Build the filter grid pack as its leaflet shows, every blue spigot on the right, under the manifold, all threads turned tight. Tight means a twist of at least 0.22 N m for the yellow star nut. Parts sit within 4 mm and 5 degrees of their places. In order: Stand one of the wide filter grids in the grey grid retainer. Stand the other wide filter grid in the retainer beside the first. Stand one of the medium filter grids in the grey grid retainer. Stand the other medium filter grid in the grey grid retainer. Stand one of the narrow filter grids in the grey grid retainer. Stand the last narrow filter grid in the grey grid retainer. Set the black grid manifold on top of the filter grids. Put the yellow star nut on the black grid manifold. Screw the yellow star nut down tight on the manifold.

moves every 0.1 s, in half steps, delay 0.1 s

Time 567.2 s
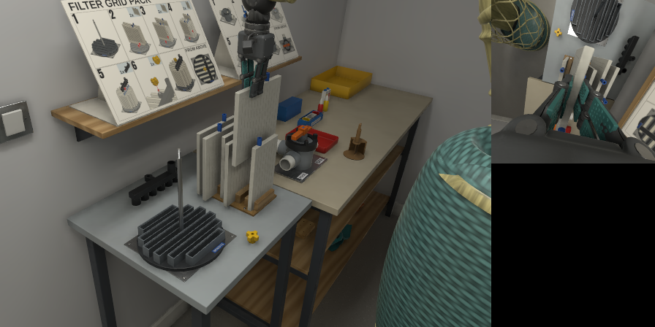C530 R509584509500600501418499557013e613488458

R467398459
R445434431e472502464
R428472411e466510488
R420492403e467516515
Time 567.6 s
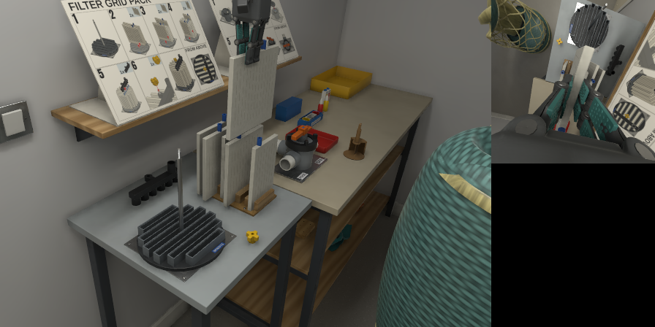C530 R500563497500600500417500556013e610488451

R420496405500500500500e464520528
R424498404e455522518
R423502400e448526513
R420506398e443532519
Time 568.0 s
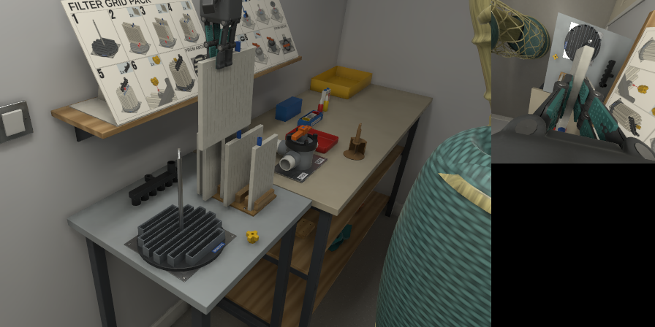C530 R485562479500600501417500556013e603491454

R422512404e436536510
R431532416e439538511
R442558428e443534504
R467590459e461524502
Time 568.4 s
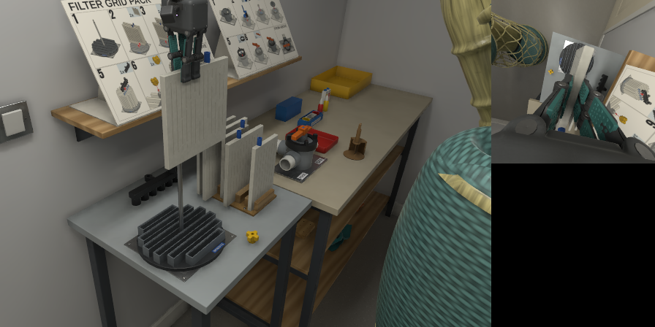C530 R469566458500600501417500556013e590499456

R488614486e476524527
R500624502e481528548
R503624505e477528539
R500616502e474526519
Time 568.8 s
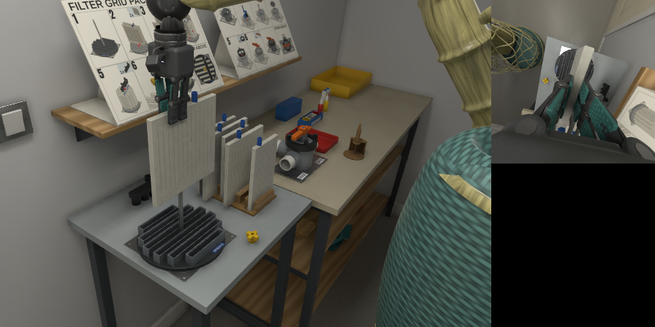C530 R464589452500600501417499556013e583505461

R501602498e474524511
R502576500e479524522
R503552503e486524535
R503534503e490520527
